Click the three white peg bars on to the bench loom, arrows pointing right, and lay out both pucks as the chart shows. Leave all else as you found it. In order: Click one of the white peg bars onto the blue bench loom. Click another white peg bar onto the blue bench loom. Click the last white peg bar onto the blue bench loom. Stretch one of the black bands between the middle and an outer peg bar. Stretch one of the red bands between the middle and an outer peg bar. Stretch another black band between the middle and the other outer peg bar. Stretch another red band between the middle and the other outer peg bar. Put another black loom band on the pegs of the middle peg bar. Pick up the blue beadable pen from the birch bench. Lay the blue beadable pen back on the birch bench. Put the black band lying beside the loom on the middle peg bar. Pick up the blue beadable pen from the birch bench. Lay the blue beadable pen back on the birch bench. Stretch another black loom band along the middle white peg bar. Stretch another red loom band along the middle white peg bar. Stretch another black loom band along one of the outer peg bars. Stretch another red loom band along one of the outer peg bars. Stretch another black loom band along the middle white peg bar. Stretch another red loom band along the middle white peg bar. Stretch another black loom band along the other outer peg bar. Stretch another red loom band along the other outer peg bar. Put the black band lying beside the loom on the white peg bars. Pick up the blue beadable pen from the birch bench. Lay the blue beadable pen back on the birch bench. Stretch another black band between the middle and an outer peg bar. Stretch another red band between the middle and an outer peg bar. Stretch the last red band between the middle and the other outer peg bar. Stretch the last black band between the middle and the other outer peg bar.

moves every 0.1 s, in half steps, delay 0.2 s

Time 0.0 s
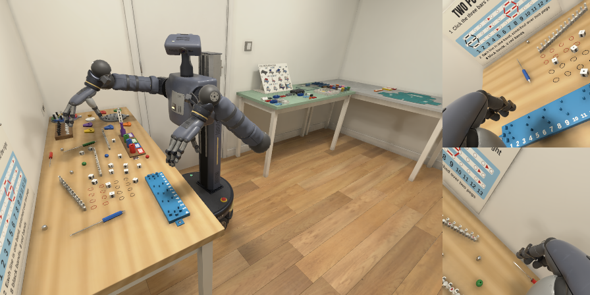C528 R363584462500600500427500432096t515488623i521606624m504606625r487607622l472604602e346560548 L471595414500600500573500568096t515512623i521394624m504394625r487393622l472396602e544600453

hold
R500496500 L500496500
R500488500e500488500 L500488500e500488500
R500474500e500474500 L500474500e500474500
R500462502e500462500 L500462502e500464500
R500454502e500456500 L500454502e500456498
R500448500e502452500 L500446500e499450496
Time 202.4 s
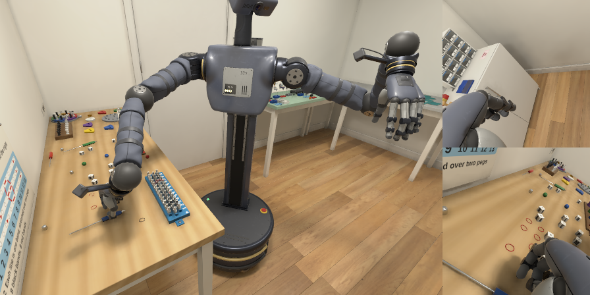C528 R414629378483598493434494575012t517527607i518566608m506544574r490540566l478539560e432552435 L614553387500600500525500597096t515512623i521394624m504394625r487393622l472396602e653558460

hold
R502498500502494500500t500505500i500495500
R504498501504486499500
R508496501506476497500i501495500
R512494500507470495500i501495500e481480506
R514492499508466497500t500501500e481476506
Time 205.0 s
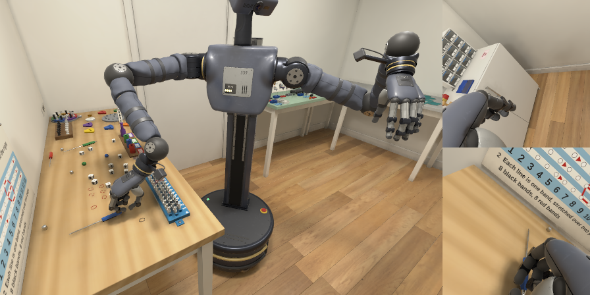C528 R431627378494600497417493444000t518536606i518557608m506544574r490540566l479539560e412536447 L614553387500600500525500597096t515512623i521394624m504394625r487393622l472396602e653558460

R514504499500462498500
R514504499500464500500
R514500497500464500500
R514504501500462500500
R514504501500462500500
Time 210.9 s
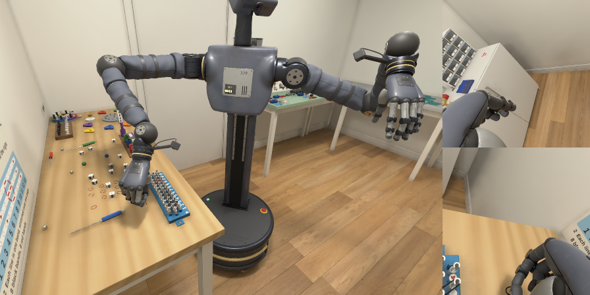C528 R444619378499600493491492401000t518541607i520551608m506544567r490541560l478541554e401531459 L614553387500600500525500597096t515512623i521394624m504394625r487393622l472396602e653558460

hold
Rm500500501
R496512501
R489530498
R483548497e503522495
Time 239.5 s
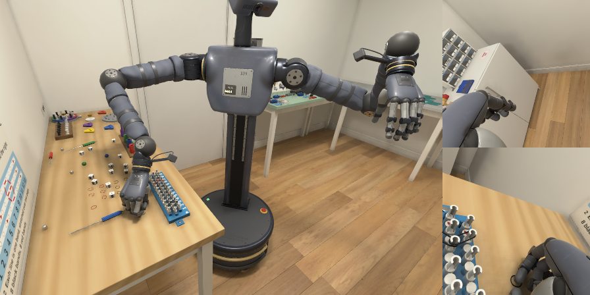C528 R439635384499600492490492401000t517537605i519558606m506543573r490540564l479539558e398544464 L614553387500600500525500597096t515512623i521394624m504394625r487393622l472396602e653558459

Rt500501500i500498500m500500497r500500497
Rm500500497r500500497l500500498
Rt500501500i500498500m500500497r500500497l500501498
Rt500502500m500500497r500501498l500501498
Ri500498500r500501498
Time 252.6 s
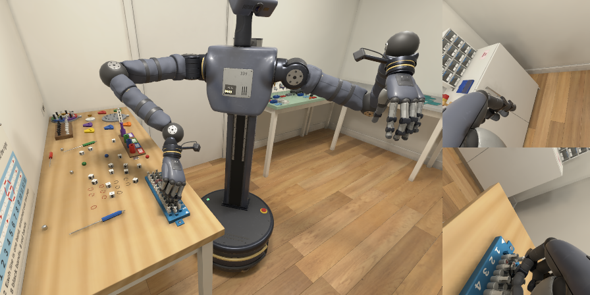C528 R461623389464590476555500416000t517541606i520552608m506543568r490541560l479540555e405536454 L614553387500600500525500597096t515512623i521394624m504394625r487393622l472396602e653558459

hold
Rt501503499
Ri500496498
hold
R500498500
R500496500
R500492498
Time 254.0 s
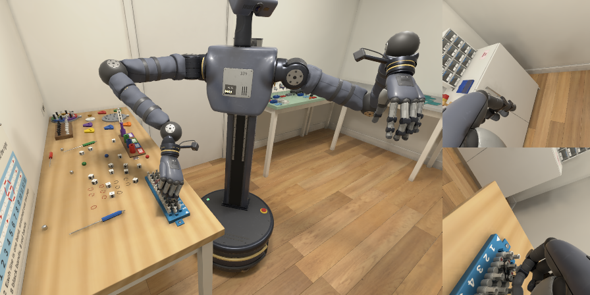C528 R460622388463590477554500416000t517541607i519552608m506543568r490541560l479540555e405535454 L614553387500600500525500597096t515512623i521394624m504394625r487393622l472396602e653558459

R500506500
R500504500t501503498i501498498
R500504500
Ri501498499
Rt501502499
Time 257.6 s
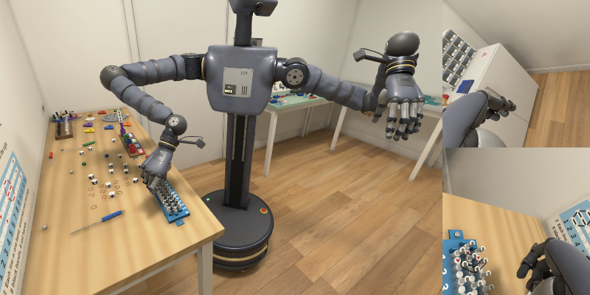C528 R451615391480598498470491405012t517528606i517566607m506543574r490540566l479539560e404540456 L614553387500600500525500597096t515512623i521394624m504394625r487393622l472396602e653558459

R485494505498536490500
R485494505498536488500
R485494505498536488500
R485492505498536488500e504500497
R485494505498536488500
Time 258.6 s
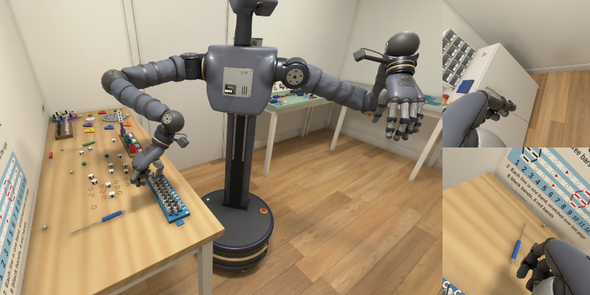C528 R445612394499600500418500443012t517528606i517566607m506543574r490540566l479539560e404544457 L614553387500600500525500597096t515512623i521394624m504394625r487393622l472396602e653558460

hold
hold
hold
R496500499500506500500
R491502496498514500500
R486502490498522500500
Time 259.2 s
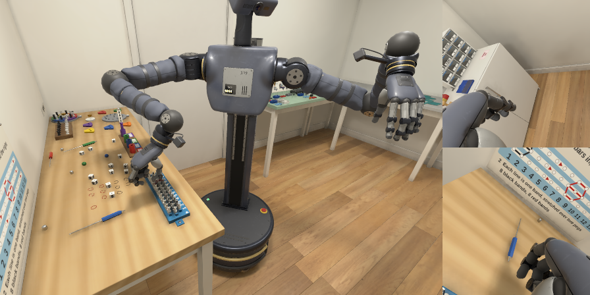C528 R444612394500600500416500446012t517528606i517566607m506543574r490540566l479539560e404544457 L614553387500600500525500597096t515512623i521394624m504394625r487393622l472396602e653558460

R481504487498530500500
R477504486496536501500e512502486
R475504486496538499500
R475504484496538499500
R475506484496538501500
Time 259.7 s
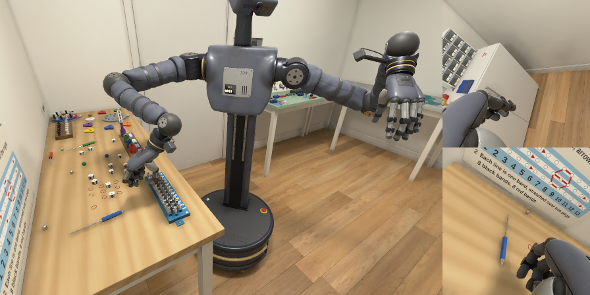C528 R439613391500600498405499469012t517528606i517566607m506543574r490540566l479539560e407546453 L614553387500600500525500597096t515512623i521394624m504394625r487393622l472396602e653558460

R474504482496538501500
R475504484496538501500
R475504484496540501500
R475506484496538501500
R475506484496538501500
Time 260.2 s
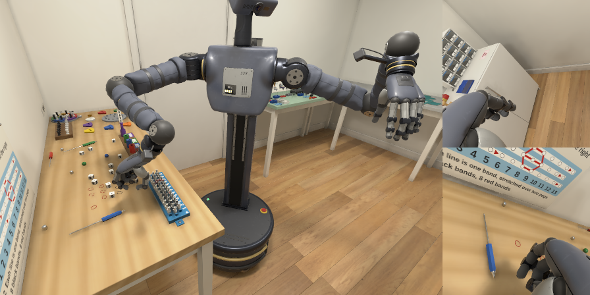C528 R432614386499600494400499504012t517528606i517566607m506543574r490540566l479539560e411549449 L614553387500600500525500597096t515512623i521394624m504394625r487393622l472396602e653558460

R475506486496538501500e519506484
R475506486496538501500e519502484
R477508484496536501500
R477514486496532503500
R479522488497530505500
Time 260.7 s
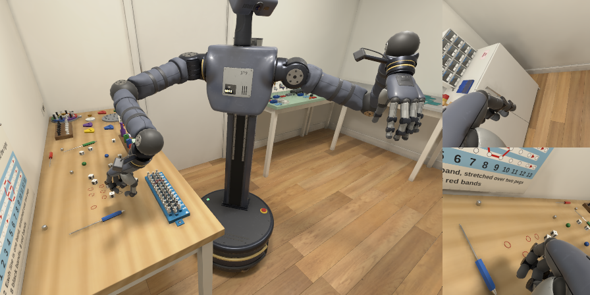C528 R426615382496600492408499539012t517528606i517566607m506543574r490540566l479539560e416551445 L614553387500600500525500597096t515512623i521394624m504394625r487393622l472396602e653558460

R479526488497526507500
R479528488495524507500
R481528487495524507500
R482530489498524509500
R482530489498524509500
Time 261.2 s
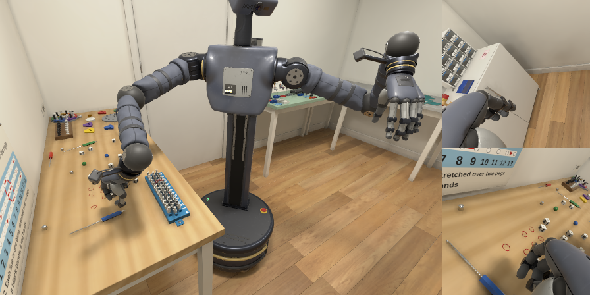C528 R420622379489599490421497561012t517528606i517566607m506543574r490540566l479539560e424556441 L614553387500600500525500597096t515512623i521394624m504394625r487393622l472396602e653558460

R484530489497522507500
R488528492499516504500
R493526495498508502500
R498522498498504502500
R498520500
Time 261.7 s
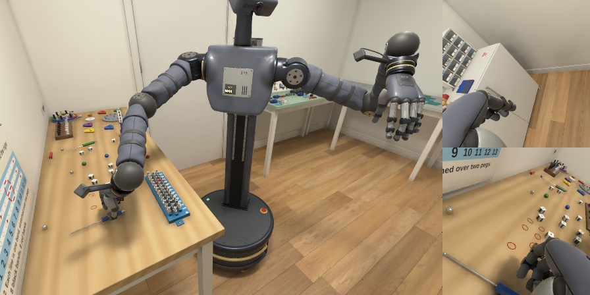C528 R416630376482598492434494575012t517528606i517566607m506543574r490540566l479539560e436560436 L614553387500600500525500597096t515512623i521394624m504394625r487393622l472396602e653558460

R500516500
R500514500
R500510500
R500506500
Rt500499501
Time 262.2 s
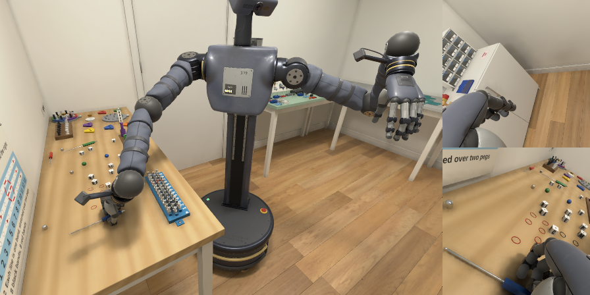C528 R415634376481598491435494576011t517528606i517566607m506543574r490540566l479539560e439562436 L614553387500600500525500597096t515512623i521394624m504394625r487393622l472396602e653558460

hold
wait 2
R498502500t500503501i500496500
Rt500504501
Ri501495500
R498502502i500495500
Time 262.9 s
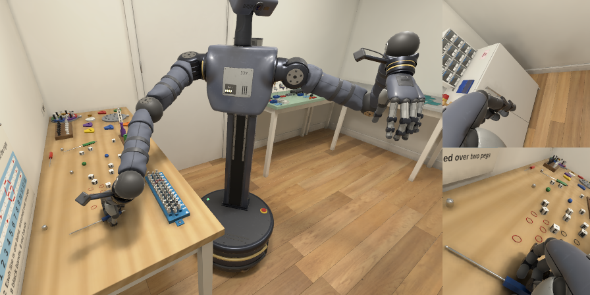C528 R416634376481598491435494575009t517530606i518565608m506543574r490540566l479539560e439562435 L614553387500600500525500597096t515512623i521394624m504394625r487393622l472396602e653558460

Rt500502500i500495500
Ri500495500
Rt500502500i500495500
Rt500499500i500499499
Rt501502499i501497498m500500498r500501498l500501498
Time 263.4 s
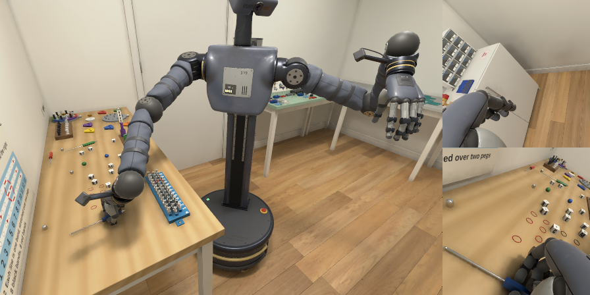C528 R415634376481598491435494576003t517533606i518558608m506543574r490540566l479539560e439562436 L614553387500600500525500597096t515512623i521394624m504394625r487393622l472396602e653558460

Rt501505497i501495496m500500497r500500497l501500497
Rt501505498i501496498m500500497r500500497l501501497
Rt500503499m500500497r500500497l501501497
Rm500500497r500500497
Rm500500497l500501498
Rm500501498r500501498
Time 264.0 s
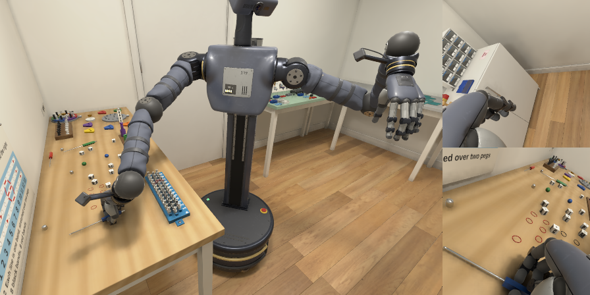C528 R415634376481598491435494575001t518534606i519558607m507543569r490540562l479540555e439563436 L614553387500600500525500597096t515512623i521394624m504394625r487393622l472396602e653558460

hold
R500498500
R500496500
R500490500
R500484502
R501480504t500504498i501495498m500500499r500501499l500500499
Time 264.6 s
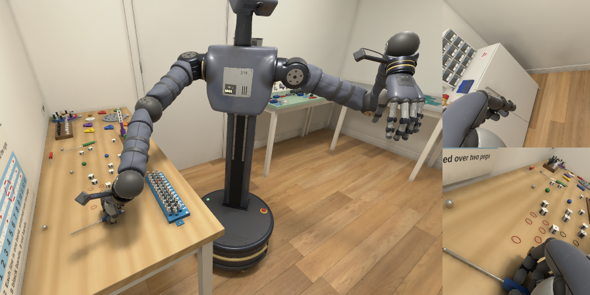C528 R415633376481598491435494575001t518534606i519557607m507544567r490541560l479541554e438562436 L614553387500600500525500597096t515512623i521394624m504394625r487393622l472396602e653558460

R501480506500498500500t500505498m500500498r500501498
R503482506500492498500t500506498i501494498m500500497r500501498l500501498
R505486505502484498500t500505498r499501498e466486512
R507492507502472498500t500503499i500496498e458486516
R509498506502464498500t500502499i500497498
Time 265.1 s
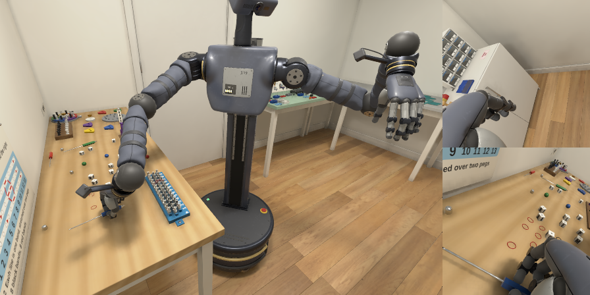C528 R416628377482598490430494571001t518535606i519557608m507544564r490542558l478541552e431559438 L614553387500600500525500597096t515512623i521394624m504394625r487393622l472396602e653558460

R512500508502462498500m500500502r500499501l501499501
R513500506502462498500
R511500506500462498500
R511500506500462498500
R511500506502462498500
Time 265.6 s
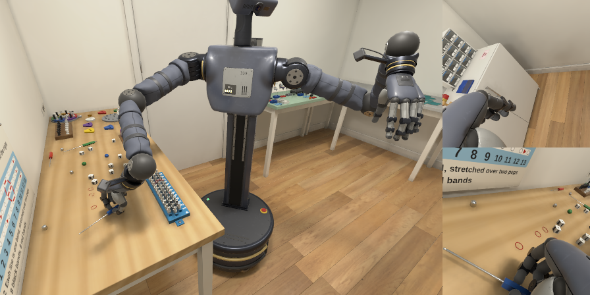C528 R419628378488598486410495544001t518534606i519557608m507544566r490542558l479541553e420557444 L614553387500600500525500597096t515512623i521394624m504394625r487393622l472396602e653558460

R509498506502460498500
R509498506502460498500e469484522
R511500506502462498500e473482519
R511500506502462498500
R511500506502462498500
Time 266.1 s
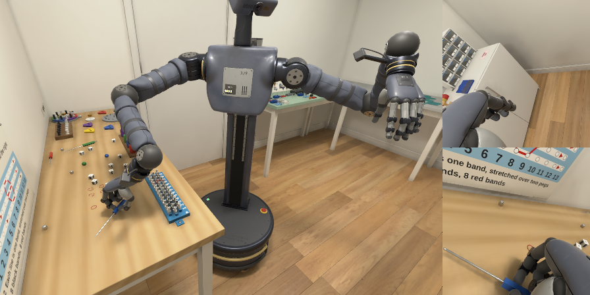C528 R423628380495599484400497509001t518534606i519557608m507544566r490542558l479541553e412554450 L614553387500600500525500597096t515512623i521394624m504394625r487393622l472396602e653558460

R511498506500462498500
R511500506500460498500
R511500504502460498500
R511498504502462498500e478484522
R511498506500462498500e478482522
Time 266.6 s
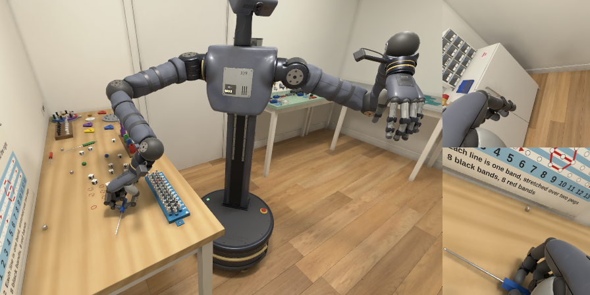C528 R426628382502599485404498473001t518534606i519557608m507544566r490542558l479541553e405552457 L614553387500600500525500597096t515512623i521394624m504394625r487393622l472396602e653558460

R511500506500464498500
R507500505502472498500
R504500501502480498500
hold
hold
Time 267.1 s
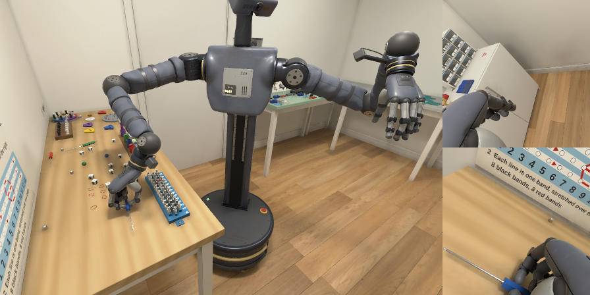C528 R429628383508599488415500447001t518534606i519557608m507544566r490542558l479541553e401549462 L614553387500600500525500597096t515512623i521394624m504394625r487393622l472396602e653558459

R500498502
hold
hold
hold
hold
R500494500503496504500
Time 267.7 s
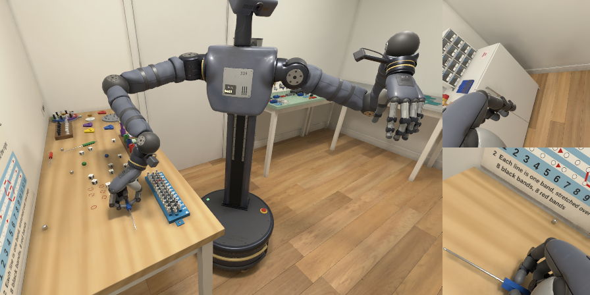C528 R429628383508599488416500446001t518534606i519557608m507544566r490542558l479541553e401549462 L614553387500600500525500597096t515512623i521394624m504394625r487393622l472396602e653558459

R502484502507494507500
R506470501514490512500
R509460502521486516500
R511452504524484518500
R511452504526484520500
R515454505526484522500e524464465
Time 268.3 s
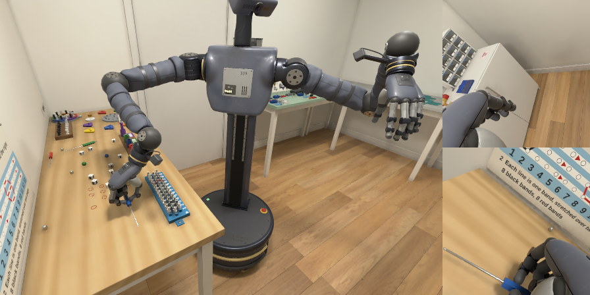C528 R430621384499600500421499439001t518534606i519557608m507544566r490542558l479541553e402544458 L614553387500600500525500597096t515512623i521394624m504394625r487393622l472396602e653558459

R521458506524484522500e526464465
R530462509524484522500
R537468512523486524500
R541468513523486526500
R543470512523484524500
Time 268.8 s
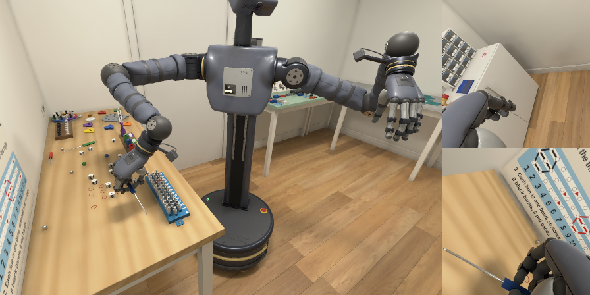C528 R435610386478595520431499428001t518534606i519557608m507544566r490542558l479541553e410536449 L614553387500600500525500597096t515512623i521394624m504394625r487393622l472396602e653558460

R543472512523484524500
R541474513521486525500
R541478511518488523500e550480464
R538484509516490521500e553478466
R536490508514492520500e557472467
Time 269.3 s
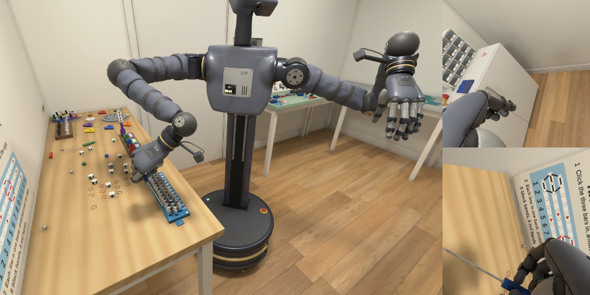C528 R445602390454582533442499419001t518534606i519557608m507544566r490542558l479541553e422531439 L614553387500600500525500597096t515512623i521394624m504394625r487393622l472396602e653558460

R532496508513494516500e556472471
R523500506508496513500e543480480
R515506503505496507500e532488486
R507506503503498504500
R502506502
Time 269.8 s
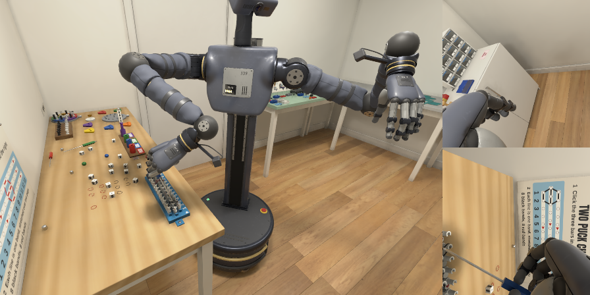C528 R452600393439570538447500415001t518534606i519557608m507544566r490542558l479541553e435526432 L614553387500600500525500597096t515512623i521394624m504394625r487393622l472396602e653558460

hold
hold
hold
R500502500
R500506500
R500510500500502500500
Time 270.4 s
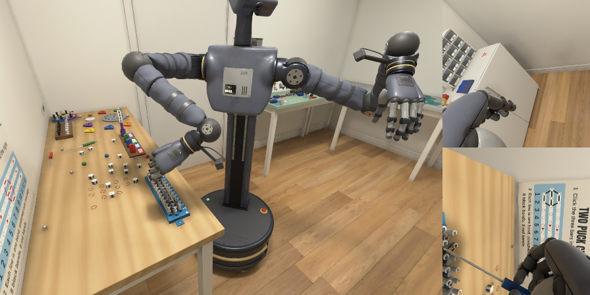C528 R453601393439569538447500415001t518534606i519557608m507544566r490542558l479541553e436526432 L614553387500600500525500597096t515512623i521394624m504394625r487393622l472396602e653558460

R498512500
R498512500
R500510500
R500510500
R500508500
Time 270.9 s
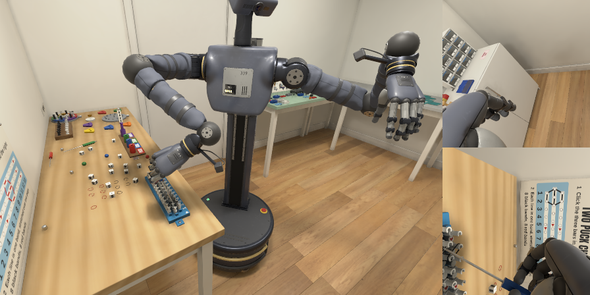C528 R453604393439569539447500416001t518534606i519557608m507544566r490542558l479541553e436528431 L614553387500600500525500597096t515512623i521394624m504394625r487393622l472396602e653558460

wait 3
R500500500
R500502500
R500504500500500502500
R502506500
R502506500500500500500
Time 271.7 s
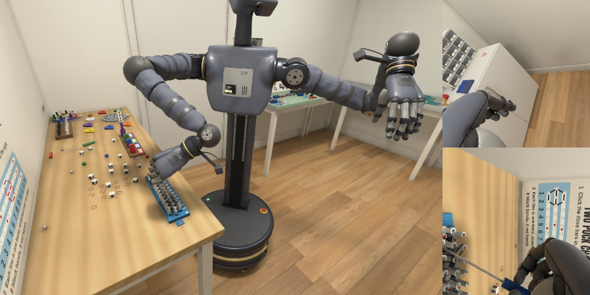C528 R453605393439569539447500415001t518534606i519557608m507544566r490542558l479541553e437529431 L614553387500600500525500597096t515512623i521394624m504394625r487393622l472396602e653558460

R502504500500500498500
R502504500
R504506499500500498500
R504506497
R504504497
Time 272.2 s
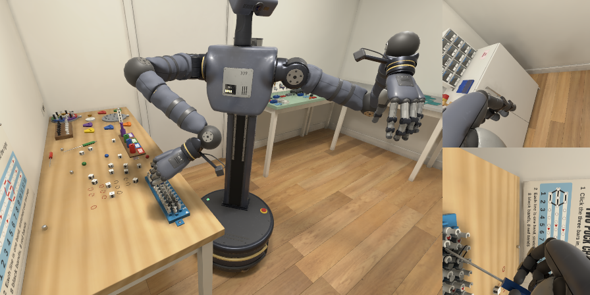C528 R453606392439569539447500415001t518534606i519557608m507544566r490542558l479541553e437530431 L614553387500600500525500597096t515512623i521394624m504394625r487393622l472396602e653558460

hold
R500502500
hold
hold
R500500502498504498500
R501502504495508495500
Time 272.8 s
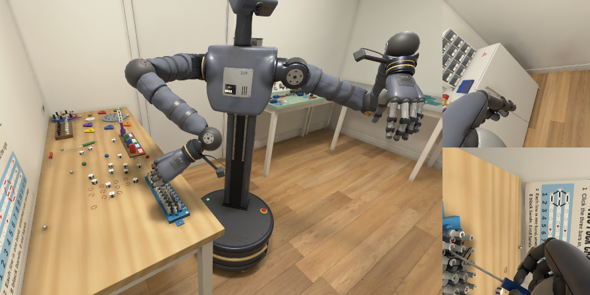C528 R454607392439570539447500415001t518534606i519557608m507544566r490542558l479541553e438531431 L614553387500600500525500597096t515512623i521394624m504394625r487393622l472396602e653558460

R501504506495512493500
R501506508494516491500
R501508508492518491500
R501508508492518491500
R503508508492516491500
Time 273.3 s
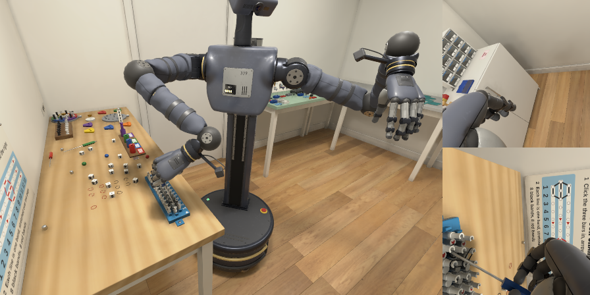C528 R455609393448575541438500421001t518534606i519557608m507544566r490542558l479541553e436533431 L614553387500600500525500597096t515512623i521394624m504394625r487393622l472396602e653558460

R503506508492516491500
R505506507492518491500e498502500
R505506507490518492500e500494498
R505506507490516492500e504484499
R504508509490516492500e498492500
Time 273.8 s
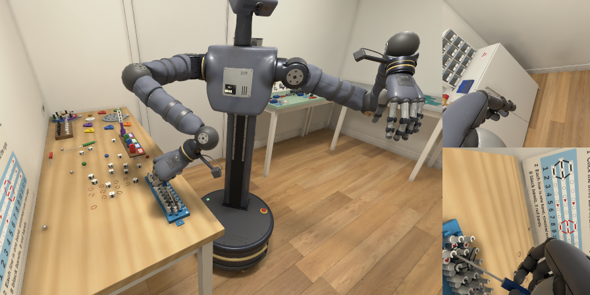C528 R456611395461581543426500432001t518534606i519557608m507544566r490542558l479541553e434534432 L613553387500600500525500597096t515512623i521394624m504394625r487393622l472396602e653558460

R503508508490514492500
R501508508488510490500
R498508509486504488500
R494506509483502487500
R494506509483500487500
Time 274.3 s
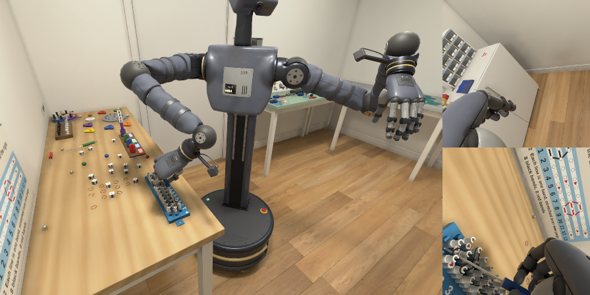C528 R457613397473588538419500441001t518534606i519557608m507544566r490542558l479541553e430533434 L614553387500600500525500597096t515512623i521394624m504394625r487393622l472396602e653558460

R494508509484500489500
R495510507484502489500
R496510509481502487500
R494508509481502487500
R494508509484502489500
